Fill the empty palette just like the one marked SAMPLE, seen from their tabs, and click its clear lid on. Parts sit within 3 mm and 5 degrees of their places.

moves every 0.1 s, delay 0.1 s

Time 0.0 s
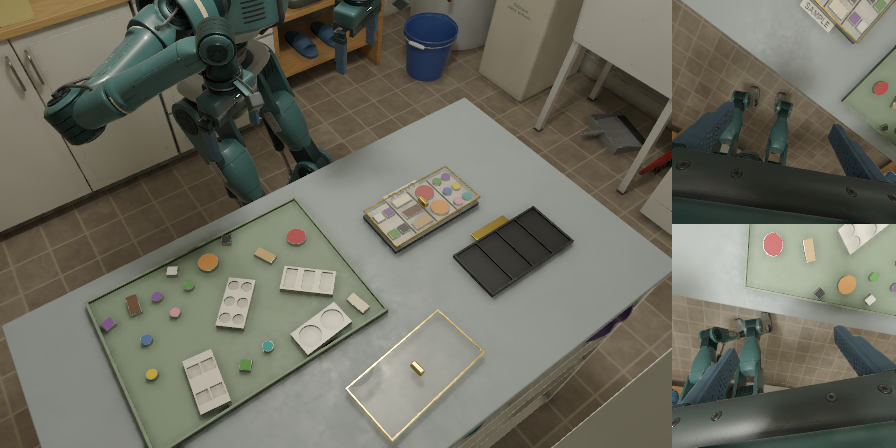C553 R449681440500600501447501415110e382658432 L508667488500600499447499415110e532630557

hold
B500500498
B502500493
B504499486
B505499478
B507499471
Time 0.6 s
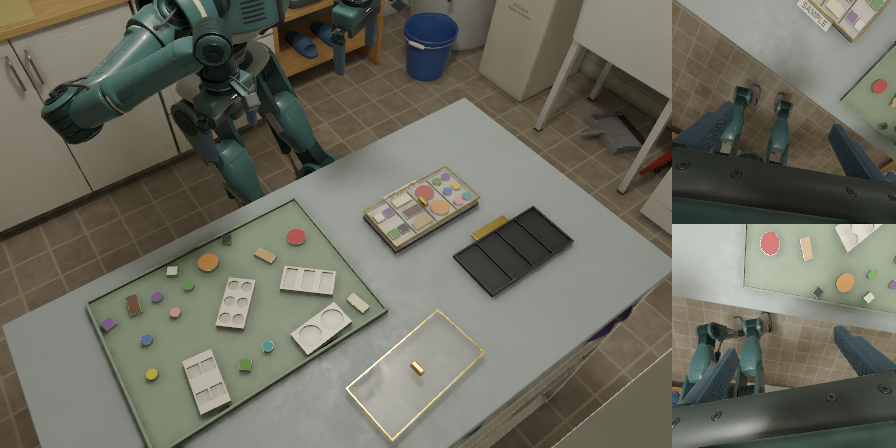C553 R447681439500600501445501417110e378658433 L507667485500600499445499417110e533630553

B509499464
B510498458
B511498452
B513498446
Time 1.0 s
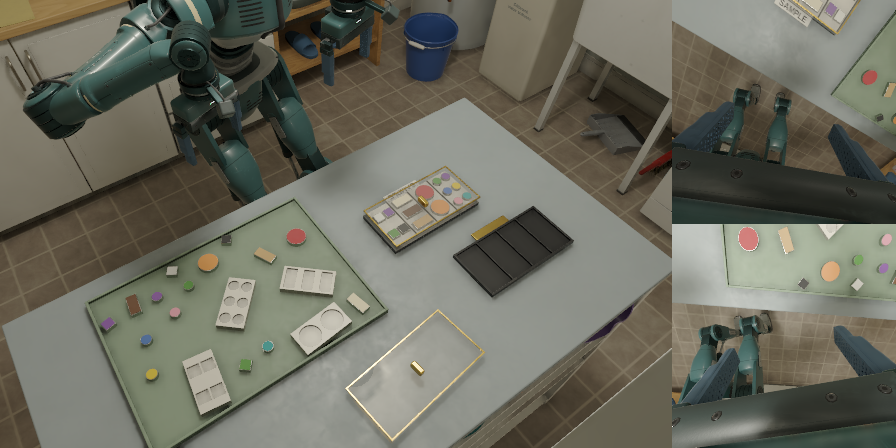C553 R436681436500600501436501423110e366658438 L501668474500600499436499423110e535630538

B514497440
B516497435
B517497431
B518496426
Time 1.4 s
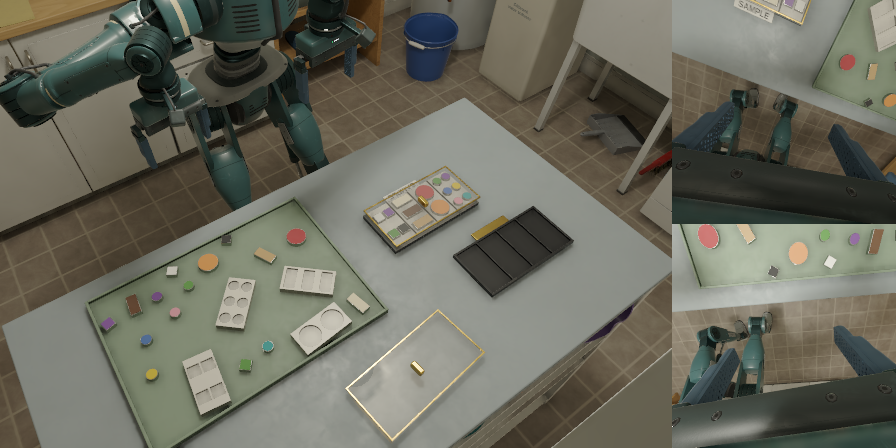C553 R418681432500600501423501436110e349658447 L489667459500600499423499436110e534630514

B518496423
B519496420
B519496418
B520495415
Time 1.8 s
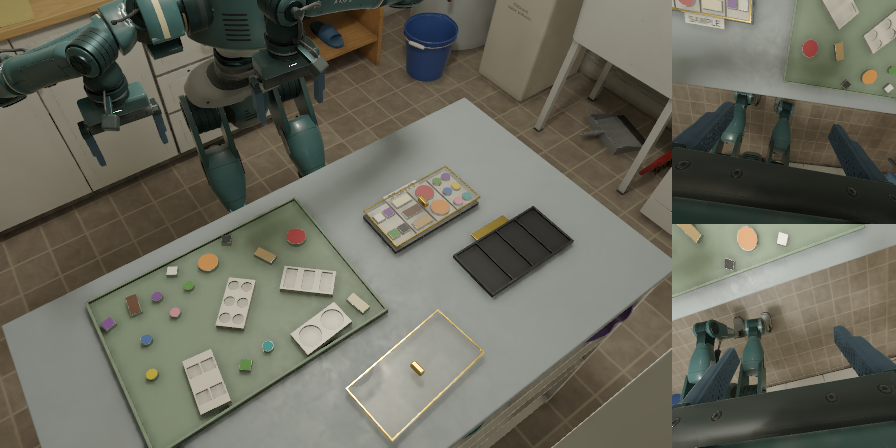C553 R395681433500600501410501456110e331658464 L470667442499600499410499456110e526630485

B520495414
B520496414
B520496414
B521496415
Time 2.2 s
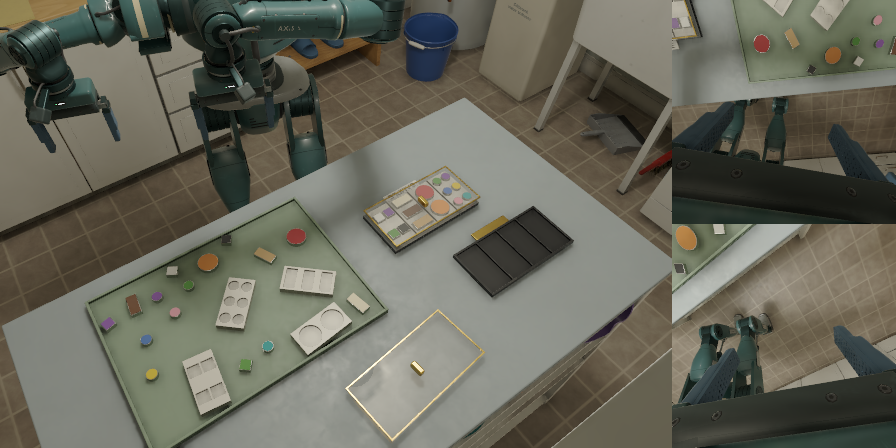C553 R373681439501600501403501477110e320658480 L449668431499600500403499477110e515630464

B520496416
B520496418
B519496420
B518496424
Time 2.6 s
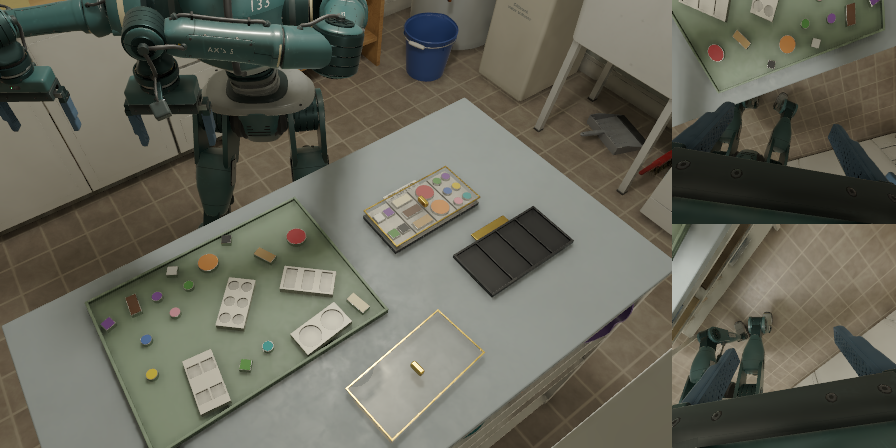C553 R352681450501600500400501502110e310658504 L423668424499600500400499502110e495630440

B517496428
B516496432
B515497436
B514498441
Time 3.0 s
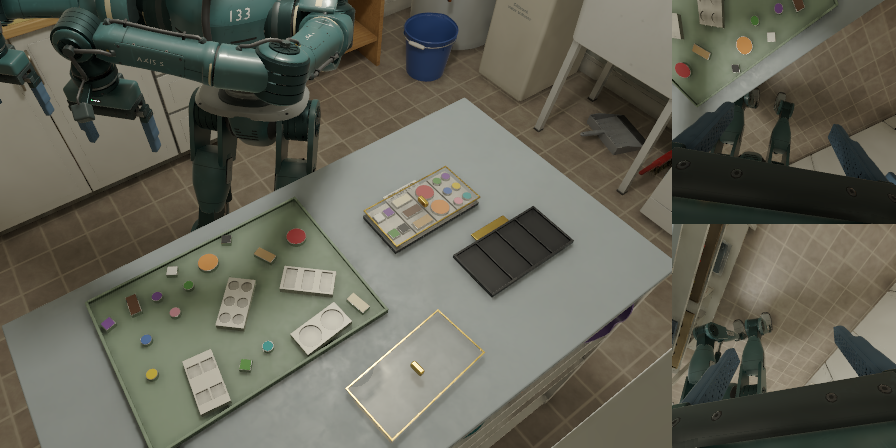C553 R335681465501600500403501523110e306658526 L399667424499600500403499523110e473630423

B513498447
B511498453
B510498459
B508498466
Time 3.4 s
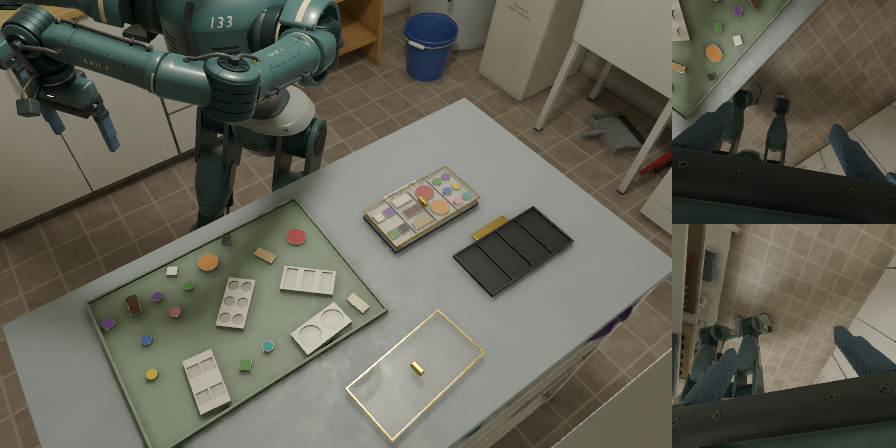C553 R325681479501600500408501540110e307658546 L380668428499600500408499540110e451630413

B507499473
B505500480
B503500487
hold
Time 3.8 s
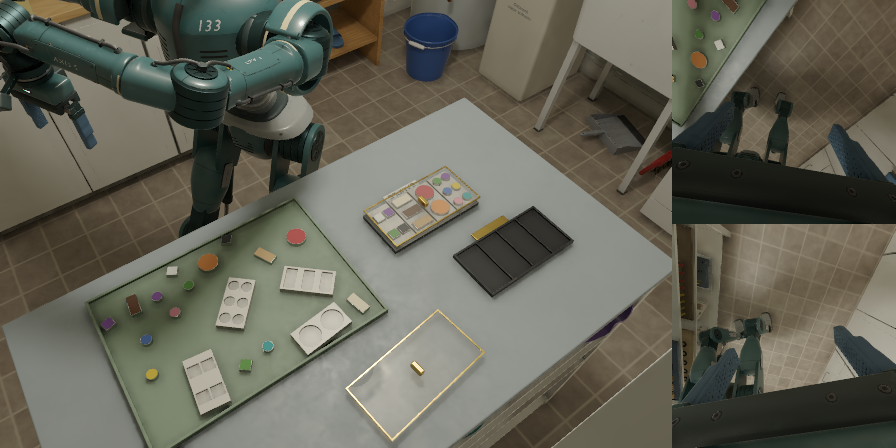C553 R321681485501600500412501547110e308658552 L373668430499600500412499547110e444630411

hold
hold
hold
hold
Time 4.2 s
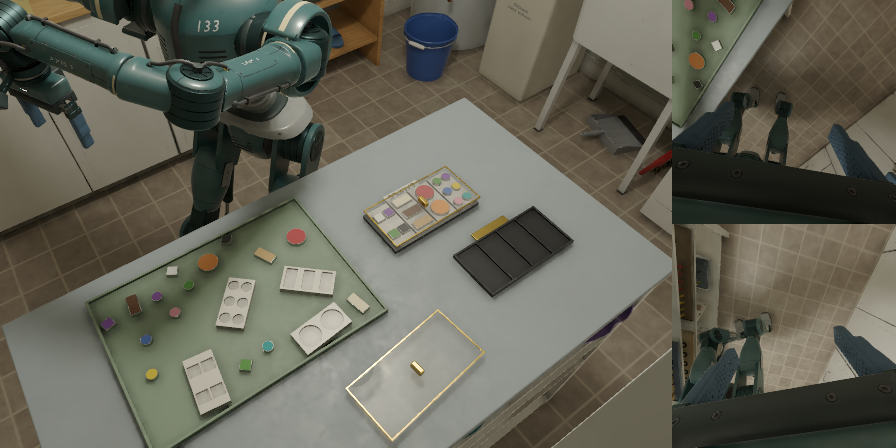C553 R321681486501600500412501547110e308658552 L372667430499600500412499547110e444630411

hold
R500502500 L500502500
R500507500e500507500 L500507500e500507500
R500515500e500516500 L500516500e500516500
R500523500e500521501 L500523500e500522500
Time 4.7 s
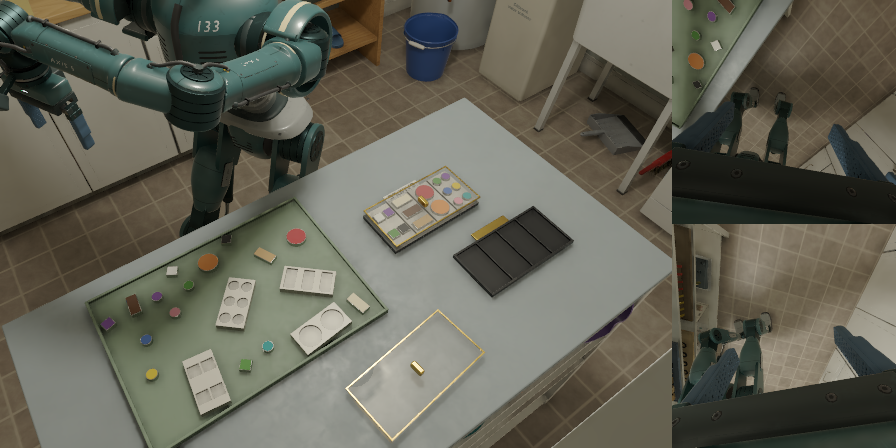C553 R321682486501600500412501547110e308659553 L372669430499600500412499547110e444631411

R500527500e501521503 L500527500e500525499
R500525500e501521502 L500524500e500523499
R500521500e500519501 L500521500e500521500
R500520500e500520500 L500520500e500520500
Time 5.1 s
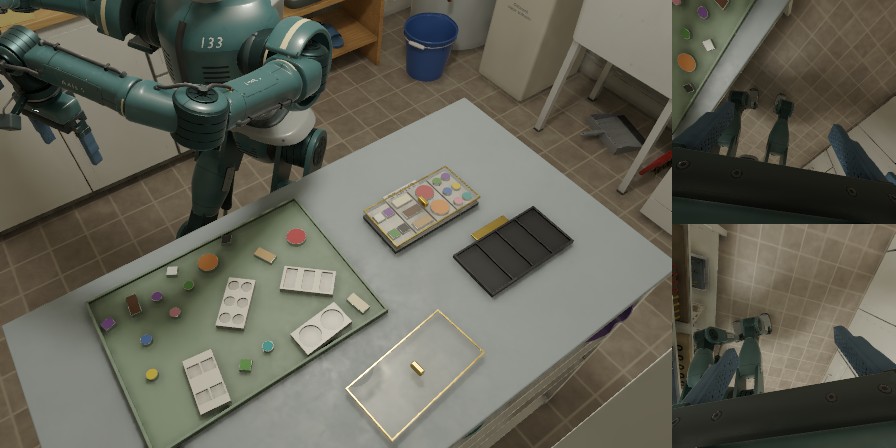C553 R321694486501600500412501547110e308670553 L372680430499600500412499547110e444643410

R500519500e500521500 L500519500e500520500
R500514500e499521497 L500514500e500516501
R500506500e499515496 Le500509502
R500501500 L500501500
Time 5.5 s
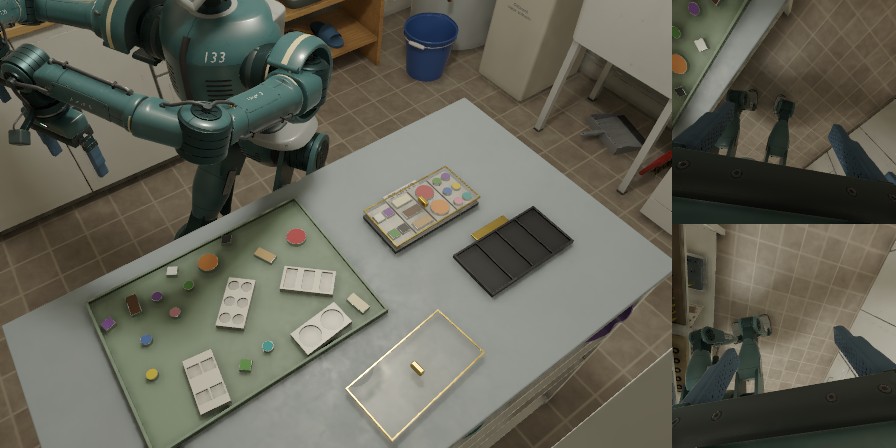C553 R321701486501600500412501547110e308678552 L372687430499600500412499547110e444650411

hold
hold
hold
L506504496500499500460
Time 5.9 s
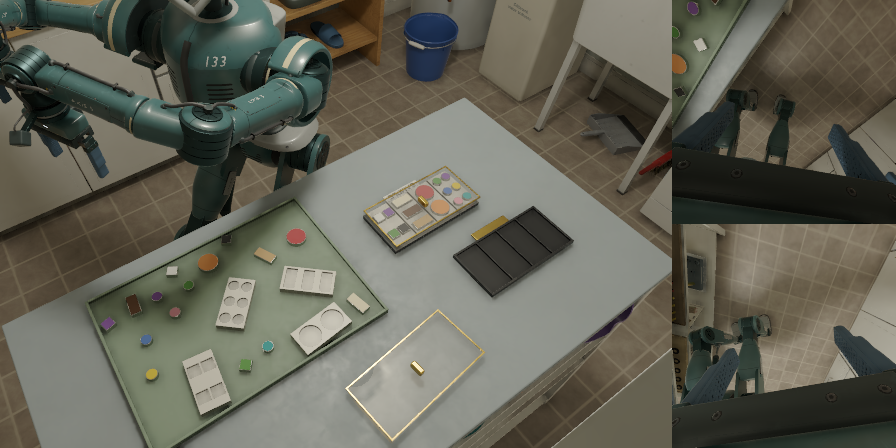C553 R321701486501600500412501547110e308678552 L372687430499600500412499547110e444650411

L514508491500498500460
L524514484500497500460
L532519478500496500465
L541524472500494500500
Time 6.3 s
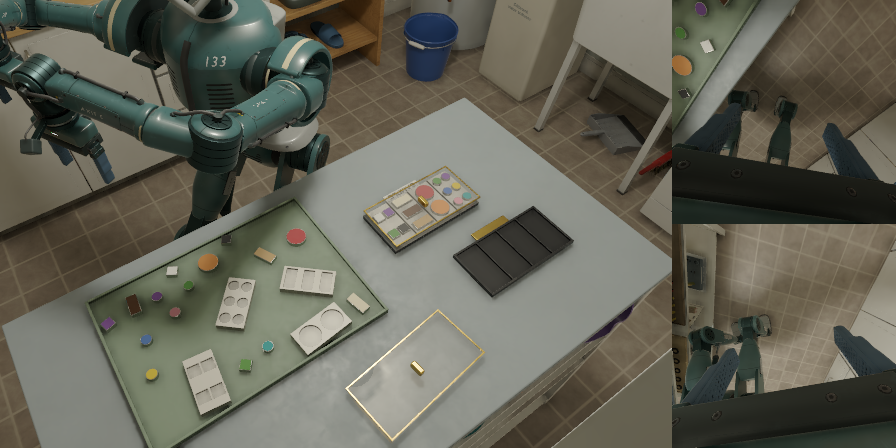C553 R321701486501600500412501547110e308678552 L378690427499600500411499545092e449652407

L547528469500493499500
L549529468500493499500e554518483
L549529468500493499500e556517488
L550529467500493499500e555517493
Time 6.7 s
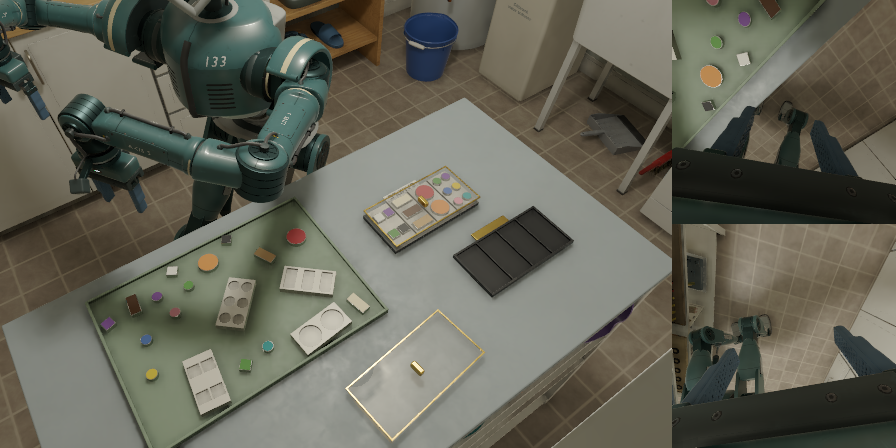C553 R321701486501600500412501547110e308678552 L396701414499600500407499536066e470660398

L550529467500493499500e553516498
L549528468500493500500
L548528468500493500500
L549528468500493499500
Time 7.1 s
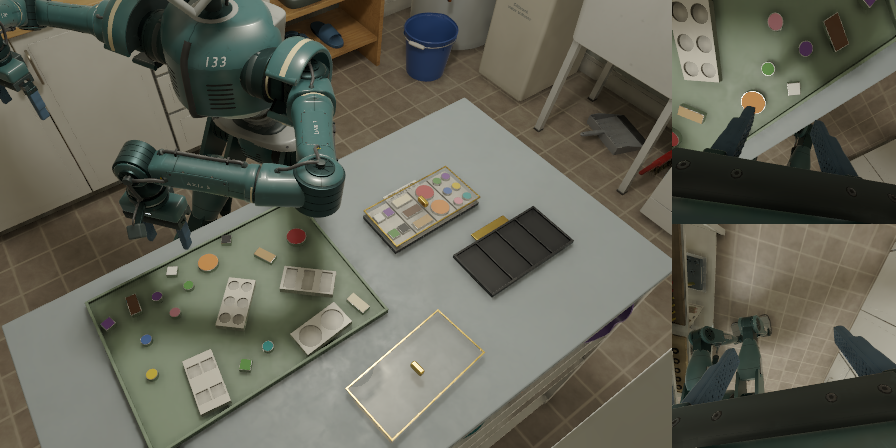C553 R321701486501600500412501547110e308678552 L420715398499600500403499525066e498669398

L548528468500494499500
L543526471500494500500
L537522476500495500500e530506512
L527516482500496499500
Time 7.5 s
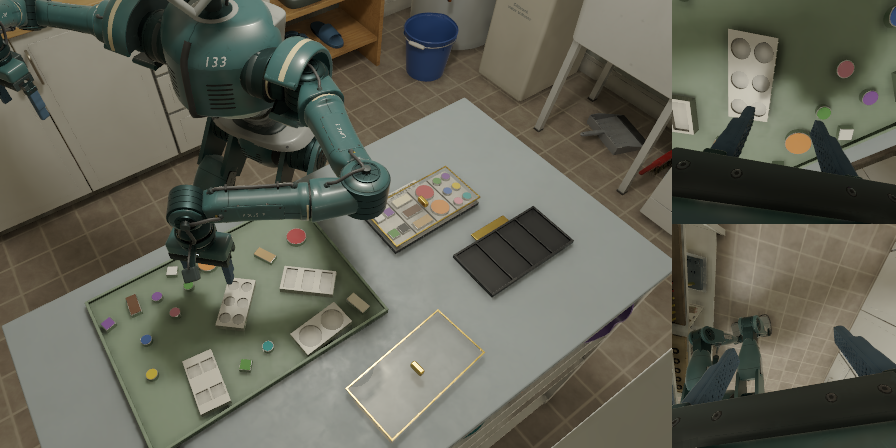C553 R321701486501600500412501547110e308678552 L439727385499600500401499516066e515674403

L518510488500497500500
L509505494
hold
hold
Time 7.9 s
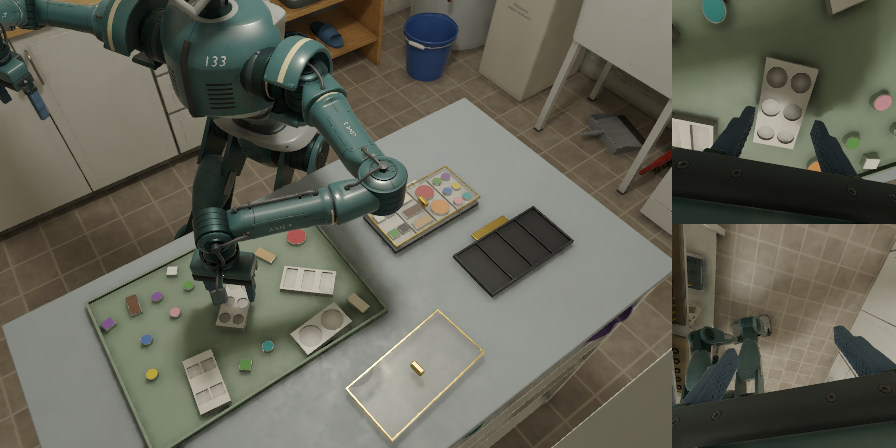C553 R321701486501600500412501547110e308678552 L446730381499600500401499513066e518675405

hold
L501503497
L502506495
L502508496
L501508499
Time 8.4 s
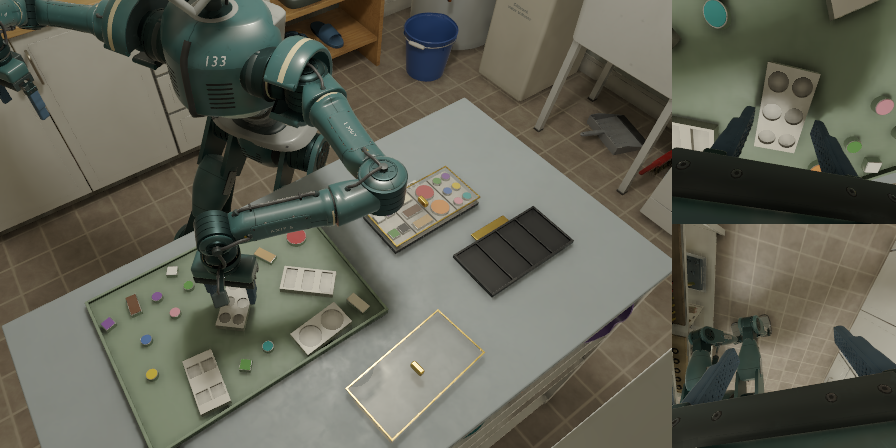C553 R321701486501600500412501547110e308678552 L446732379500600500401500513066e518675405

L500509500
L500509500
hold
hold
